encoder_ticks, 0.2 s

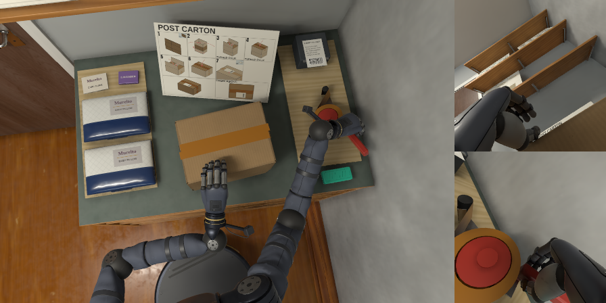R joints 23 37 35 74 -28 -80 29, 381 -782 890, -25 -28 -93, 16 -96 24, 16, tips 14 31 124, 21 62 125, 5 62 124, -12 61 120, -27 59 109. L joints 50 -16 -91 92 -57 -75 84, 430 -299 1067, 86 -44 -27, -24 13 -96, 15, tips 15 -32 124, 21 -62 125, 4 -62 125, -13 -63 122, -28 -65 109. Torso joints 671. Base. Camera 262 -232 2034, 20 -10 -97, -44 -90 0
2307,2464,2451,2894,1730,1139,2377,16,14,31,124,21,62,125,5,62,124,-12,61,120,-27,59,109,2618,1862,1017,3097,1396,1200,3000,15,15,-32,124,21,-62,125,4,-62,125,-13,-63,122,-28,-65,109,671,0,0,2048

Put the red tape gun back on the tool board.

2352,2434,2484,2868,1723,1113,2458,1,15,59,113,20,46,119,5,55,122,-12,57,118,-29,59,109,2617,1865,1013,3092,1393,1201,3006,27,13,-20,126,21,-62,125,4,-62,125,-12,-62,122,-28,-65,109,671,0,0,2048
